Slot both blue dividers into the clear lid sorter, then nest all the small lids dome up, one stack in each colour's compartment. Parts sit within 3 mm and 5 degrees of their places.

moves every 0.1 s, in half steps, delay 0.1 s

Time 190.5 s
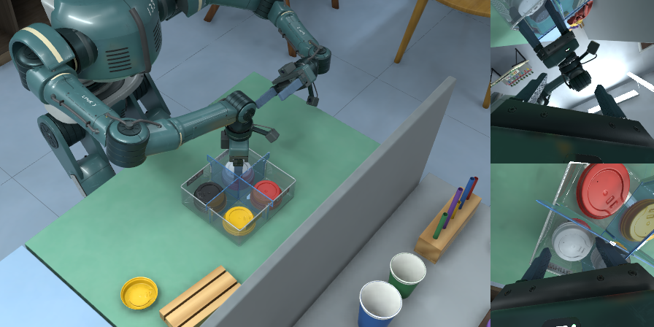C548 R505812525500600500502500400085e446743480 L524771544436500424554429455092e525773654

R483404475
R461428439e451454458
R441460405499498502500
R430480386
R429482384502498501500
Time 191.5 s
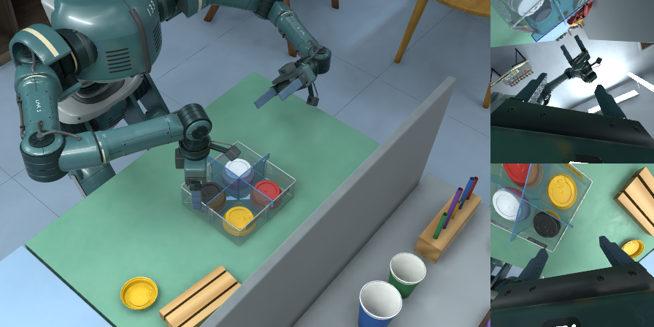C548 R479788483501600500505500400098e408732458 L524771545436500424554429455092e525773654

R428510386e416502491
R430526386500498500500
R433544391
R436562399500498500500
R442572407
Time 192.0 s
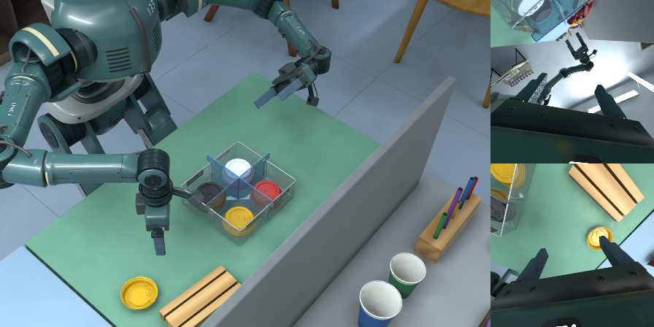C548 R461792454501600501507501400098e386734456 L524771544436500424554429455092e525773654

R452570423497498501500
R463558441
R481532468
R495510490
R502500501
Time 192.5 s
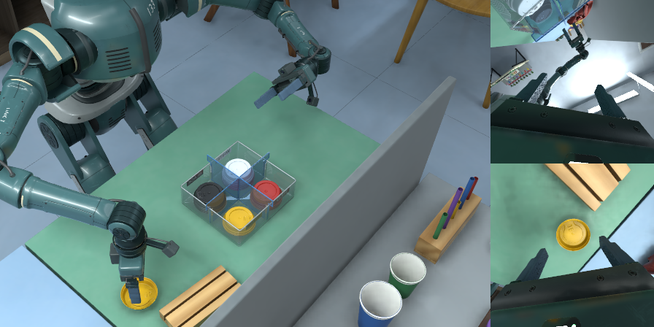C548 R450807436500600500508500400098e379740457 L524771544436500424554429455092e525773654

hold
hold
hold
R500512500500500500497
R501528498
R501544498
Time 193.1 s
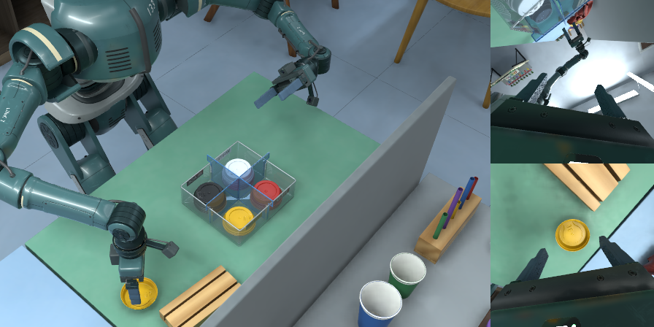C548 R450808436500600500508500400098e379740457 L524771545436500424554429455092e525773654

R501550498
R498548499
R498542499
R500526500
hold
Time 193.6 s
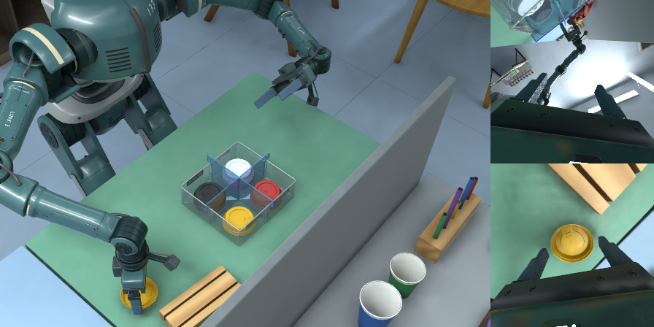C548 R450819436500600500508500400095e381744456 L524771544436500424554429455092e525773654

hold
R500500500500500500486
hold
hold
hold
